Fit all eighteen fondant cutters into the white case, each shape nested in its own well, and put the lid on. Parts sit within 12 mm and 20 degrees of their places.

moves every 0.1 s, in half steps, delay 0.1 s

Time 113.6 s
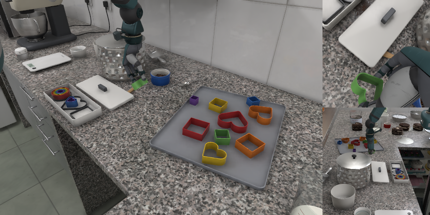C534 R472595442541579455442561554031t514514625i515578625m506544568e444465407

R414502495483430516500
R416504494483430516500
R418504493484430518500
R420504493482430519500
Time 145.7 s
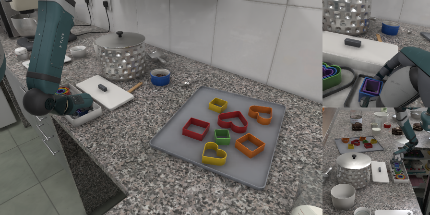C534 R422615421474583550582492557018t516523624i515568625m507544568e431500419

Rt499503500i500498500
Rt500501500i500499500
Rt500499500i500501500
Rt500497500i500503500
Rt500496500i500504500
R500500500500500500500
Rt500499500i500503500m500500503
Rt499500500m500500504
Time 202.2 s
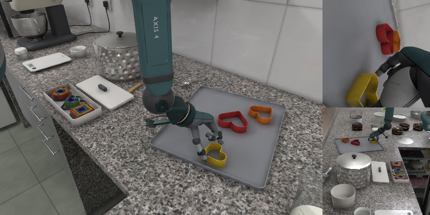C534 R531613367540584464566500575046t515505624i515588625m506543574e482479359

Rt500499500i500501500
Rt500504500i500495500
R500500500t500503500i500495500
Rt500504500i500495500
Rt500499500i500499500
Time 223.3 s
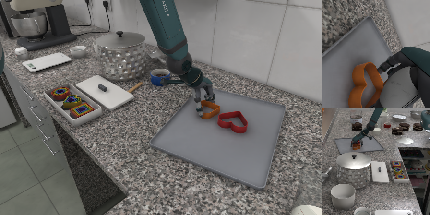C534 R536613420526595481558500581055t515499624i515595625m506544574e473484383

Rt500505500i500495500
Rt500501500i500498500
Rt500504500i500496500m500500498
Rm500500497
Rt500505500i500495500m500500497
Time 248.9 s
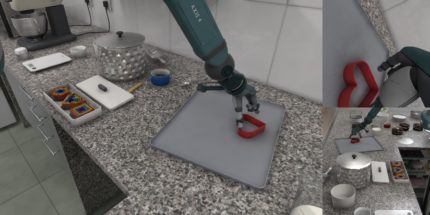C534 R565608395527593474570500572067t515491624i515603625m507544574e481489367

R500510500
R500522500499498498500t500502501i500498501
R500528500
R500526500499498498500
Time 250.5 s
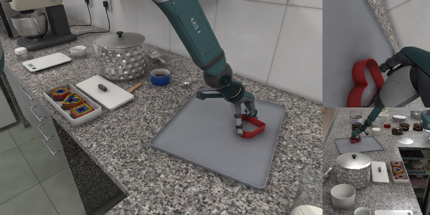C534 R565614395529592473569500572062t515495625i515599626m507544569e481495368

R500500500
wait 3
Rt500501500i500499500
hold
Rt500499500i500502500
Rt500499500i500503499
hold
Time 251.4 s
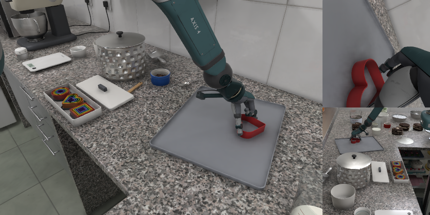C534 R565614395528592473569500572063t515493625i515599626m507544568e481495368

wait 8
Rt500499500i500501500m500500501
Rt500498500i500502500m500500503
Rt500498499m500500504
R500500500501500502500t500499500m500500504
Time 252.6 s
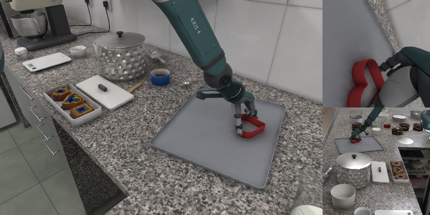C534 R565614395528592473569500572066t515492624i515602625m507544569e481495368

R501498497504506505500
R505496496505510506500
R505496496504508505500m500500501
hold
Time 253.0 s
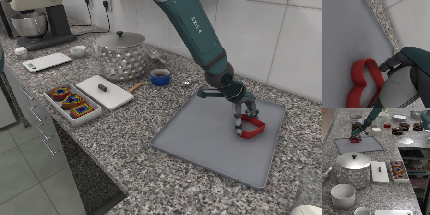C534 R565613395525593474572500570066t515491624i515601625m507544573e481495367

hold
Rt500506500i500496500
Ri500496500
Rt500505500i500498500
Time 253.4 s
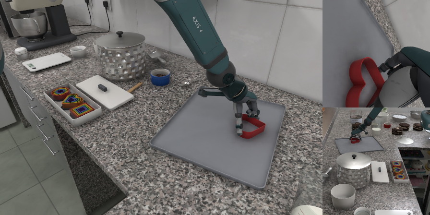C534 R565613394524594475573500569064t515493624i515599626m507544574e481494367

Rt500503501i500503499
Rt500507502i500499500m500500498
Rt500508502m500500497
Rm500500497
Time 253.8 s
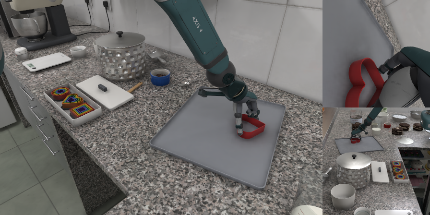C534 R565613394524594475573500569060t515494624i515596626m507544574e481494367

Rm500500497
Rm500500497
Rm500500497
hold
R500498500m500500497
R500490500
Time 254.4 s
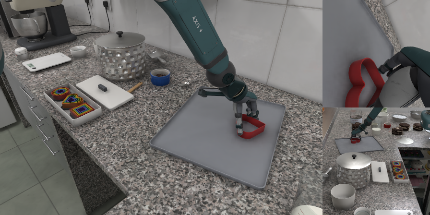C534 R565613394524594475573500569060t515495625i515596627m507544568e481494367

R500480500
R500468500m500501498
R500460500
R500458500
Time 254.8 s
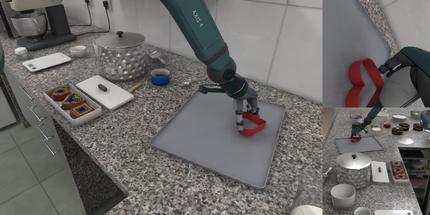C534 R565609394524594475573500569060t515495625i515596627m507544565e481491367

R500460500
R502474499
hold
hold
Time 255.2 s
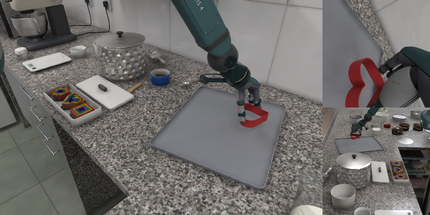C534 R565602394524594475573500569060t515495625i515596627m507545564e480484367

hold
B499500500
B491500500
B476500500
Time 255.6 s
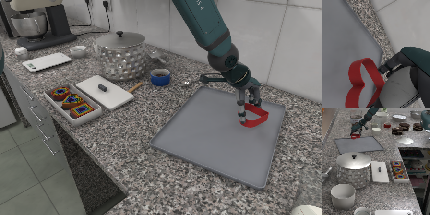C534 R565602394524594475573500569060t515495625i515596627m507545564e480484367

B461500500
B451500500
B448500500
B452500500
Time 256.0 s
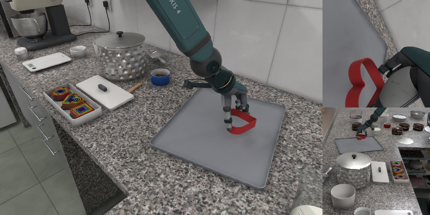C534 R550602385524594475573500569060t515495625i515596627m507545564e468484359

R501502502 B463500500
B480500500
hold
hold
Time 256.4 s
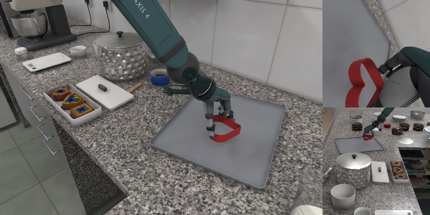C534 R539601378524594475573499569060t515495625i515596627m507545564e455484351

hold
hold
hold
hold
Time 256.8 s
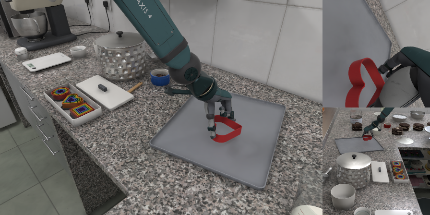C534 R540602378524594475573500569060t515495625i515596627m507545564e455484351

hold
hold
hold
R480492509507510510500
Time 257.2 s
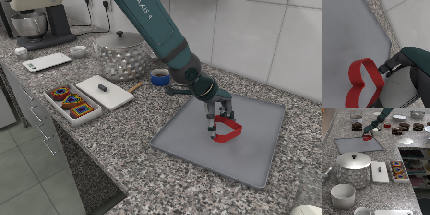C534 R540602378524594475573500569060t515495625i515596627m507545564e455484351

R461484520514520520500
R443478528519528527500
R432482533519534533500
R424484537519540537500
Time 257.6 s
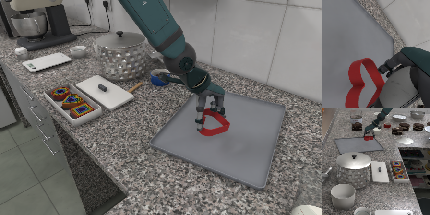C534 R530599383506598483582505557060t515495625i515596627m507545564e454478353

R421486538517542538500
R419484539515544537500
R415486541512546536500
R413488542508548536500
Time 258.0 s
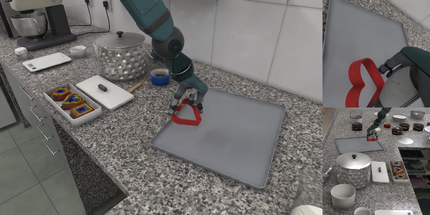C534 R512596392477597498592523531060t515495625i515596627m507545564e450470357

R414490543505548535500
R412492544500548535500
R408496544496548535500
R408496544493548532500
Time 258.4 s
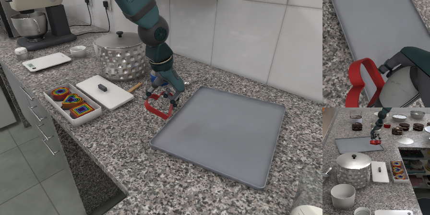C534 R493594401455588513589546499060t515495625i515596627m507545564e445465363

R406498545489548529500
R404500546486546526500
R404500546480546524500
R404502546477544522500
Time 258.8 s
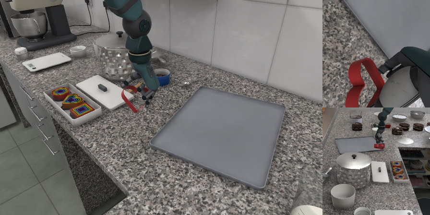C534 R472593411444579524572561466060t515495625i515596627m507545564e438463371

R406504545475542518500
R404508546471540513500
R406508545467538510500
R406508545466536507500
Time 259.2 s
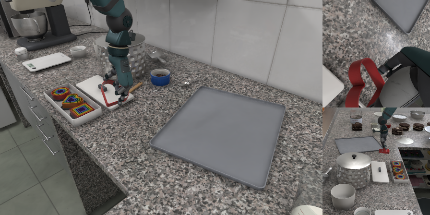C534 R451594421443578527549558435060t515495625i515596627m507545564e430464382

R406510545463534501500
R405512548461532496500
R405512548461530491500
R407514547461526487500
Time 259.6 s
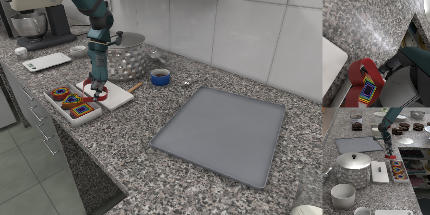C534 R431596431449584518530537412060t515495625i515596627m507545564e418472394

R411516545460524485500
R423518539466520483500
R440520532472516482500
R458524524478512486500
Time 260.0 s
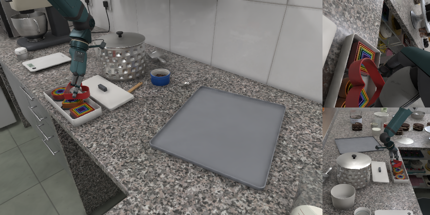C534 R413600440462593502517509402060t515495625i515596627m507545564e404486404

R472526515484510490500
R487518506492506493500
R498506501
hold
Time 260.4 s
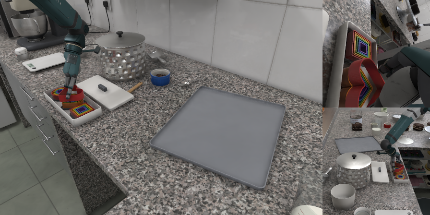C534 R407605442469595494511497401060t515495625i515596627m507545564e398499406

hold
hold
hold
R502502499
R502506499502500499500
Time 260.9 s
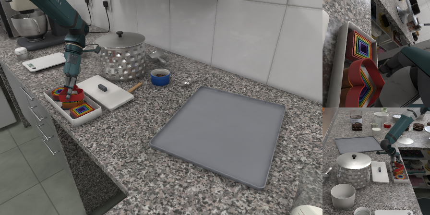C534 R408604442469595494511498401060t515495625i515596627m507545564e398499406

R502514499
R500522500
R499522498
R499516498
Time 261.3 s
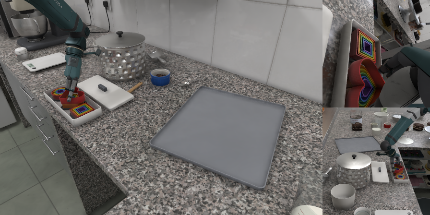C534 R408608442469595495511499401060t515495625i515596627m507545564e398501406

R499512498
R497512499
R498514501
R500514500
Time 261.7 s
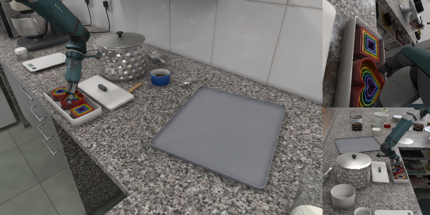C534 R407611442469595495511499401060t515495625i515596626m507545564e398505405

R502514499
R502510499
R500506500
R500506500
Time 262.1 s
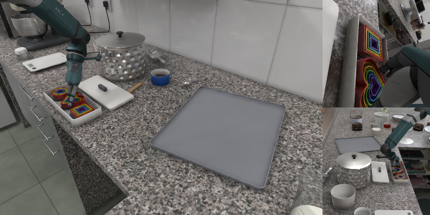C534 R407613442469595495511499401060t514496625i514597626m507545564e398508405

Rt503507501
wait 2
R499504498
R497504497
R497504497
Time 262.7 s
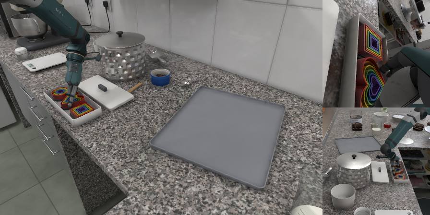C534 R407613442469595495511499401060t515496625i514597626m507545564e398508405

R497504497
R497506499
R497506499500500500500t499506501
R499506498
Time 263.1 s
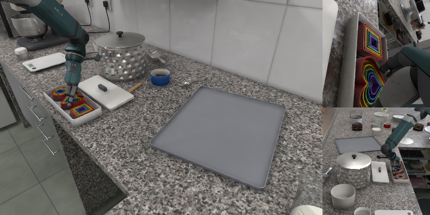C534 R407613442469595495512498401060t516496625i515597626m507545564e397507405

R501508497
hold
hold
hold
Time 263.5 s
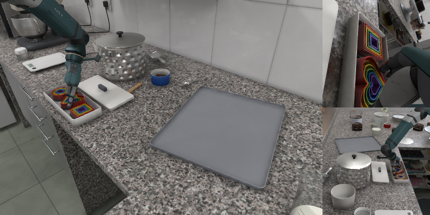C534 R406613442469595495512498401060t515496625i515597626m507545564e397508405

R500500500
hold
hold
hold
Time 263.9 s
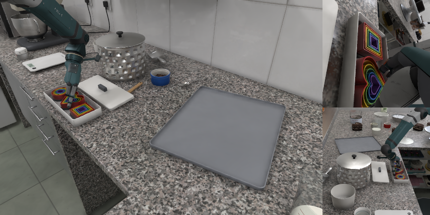C534 R406613442469595495512498401060t515496625i515597626m507545564e397508405

R500500500
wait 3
Rt501504501
R502504499t500501500i500499500
R502506499t500499500i500502500
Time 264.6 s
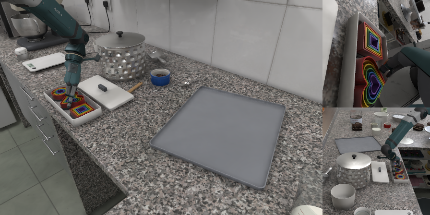C534 R406613442470595495512498401060t515495625i515597626m507545564e397508405

Rt500498500
hold
hold
Rt500501500
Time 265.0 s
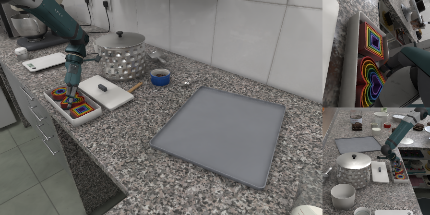C534 R406614442469595495512498401063t515493624i515598626m507545564e397508405

Ri500502499
hold
Ri500503499
Rt499502501
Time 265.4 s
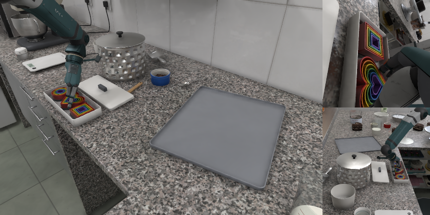C534 R406614442469595495512498401063t515493624i515597626m507545564e397508405

R500494500t499500500i500505498
R500470500t499499500i500506498
R503446501505496502500
R511440504523482512500t500497499i500504499m500499503
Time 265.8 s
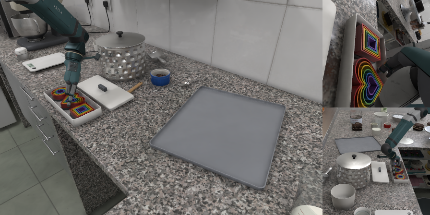C534 R406610442469595495512499401064t515492624i515599626m507545564e397505406

R519448507540466519500t501507500i500496499m499499510
R526458510548458520500t501512501i500491500
R529466515549454515500t500513500i500489499m500500506
R531472519547452512500t500511500i500489500
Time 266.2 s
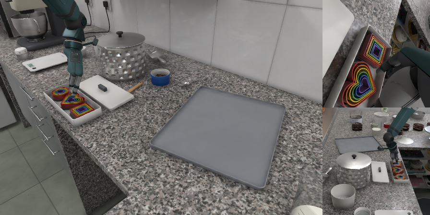C534 R410600445457589513534530411053t515500625i515592626m506544573e401481404

R529478520546450505500t500510500i500488500
R530484522547450501500t500511500i500487500
R528488523544448495500t500510500i500488500
R528492523542446490500t500509500i500493500
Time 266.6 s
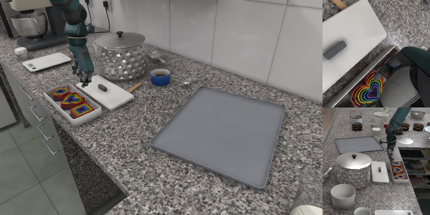C534 R417595449447581524561556443032t515513625i515577625m506544574e404468399

R528496523540446486500t500509500i500495500
R526500523536446482500t500499500
R525506522534446478500t501503499i501492499m500500498
R525510522534446474500t500501500i500498500m500500501
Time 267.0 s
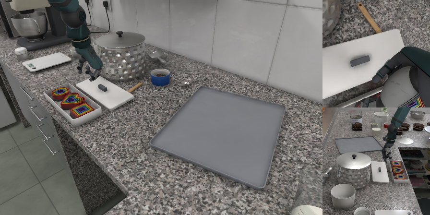C534 R422595454446581524581558489022t515520625i515571625m506544574e406463396

R525514522532446468500t500507499i500496499m500500499
R523518522530448464500t499503500i499502500m500500501
R523522522526450462500t500503500i500498500
R523526521526452460500t500500501i500502500
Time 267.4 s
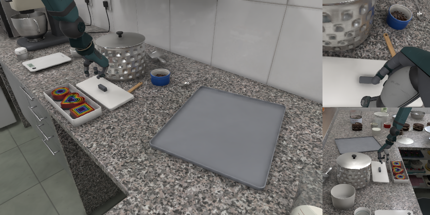C534 R428598459456587523588535533016t515525624i515568625m507543573e409465396

R519530518524454456500i500502500
R514536516521456455500t500499500
R508538512517464459500
R502526505511480475500
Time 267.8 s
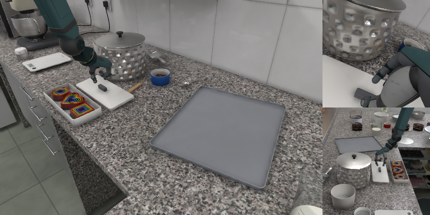C534 R432604463477594526576501564017t515524625i515569625m507544574e410473398

hold
hold
R500500500500500500500
hold
hold
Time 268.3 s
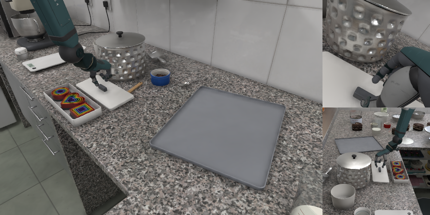C534 R433607463483595528573493569017t515524624i515569625m507544574e411477399

R499514498
R499526498
R500530500
R502526499
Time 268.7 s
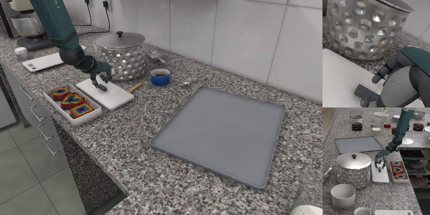C534 R432609463483595528572493569017t515524624i515569625m507544574e411480400

hold
R500504500
R500500500
Rt500506500i500497501
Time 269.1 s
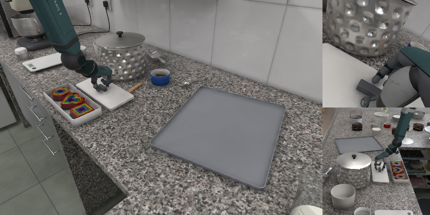C534 R433613463483595528573493569017t515524624i515569625m507544574e411483400

hold
Rt500506500i500496500
Rt500505500i500493500
Rt500504500
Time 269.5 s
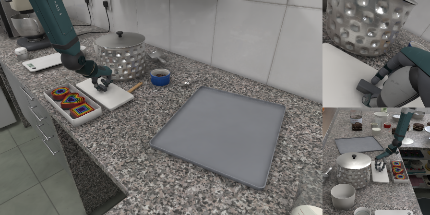C534 R433613463483595528573493569010t515530625i515567626m507543574e411483400

Rt500500499i500494500
Rt500499500i501493500
Rt500501500i500496500
Rt500507499i501493498m500500499
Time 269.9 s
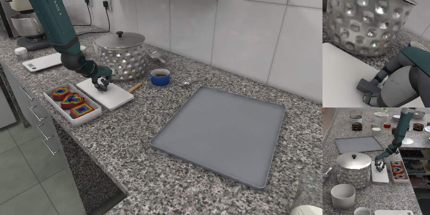C534 R433613463483595528573493569006t515531624i516560626m507544574e411483400

Rt501514496i502489495m500500497
R500500500t502517494i503485493
Rm500500497
Rt501516495i502484494m500500497
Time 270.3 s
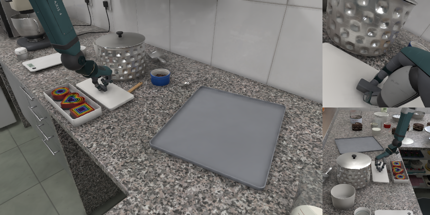C534 R433613463483595528573493569003t515533624i516558625m507544571e411483400

Rm500500497
Rm500500497
hold
Rt502516495m500500497
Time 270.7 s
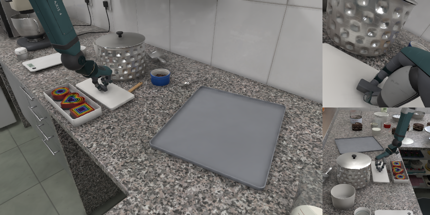C534 R433613463483595528573493569003t515533624i516558625m507544568e411483400

R500488500
R500466500m500500497
R500450500
R499446498
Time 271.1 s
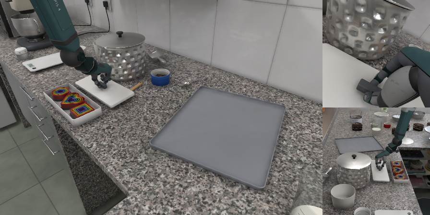C534 R433609463483595528573493569003t515533624i516558625m507544565e411480400

R495450494498500501500m500501498
R487454486495500504500
R472464473493502508500
R454476457492502510500
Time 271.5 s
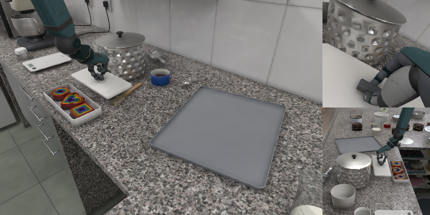C534 R431598461481595526573496568003t515533624i516559625m507545563e410470398

R449486451490502511500
R451494454489500509500
R459500464493500508500
R470508472494500505500
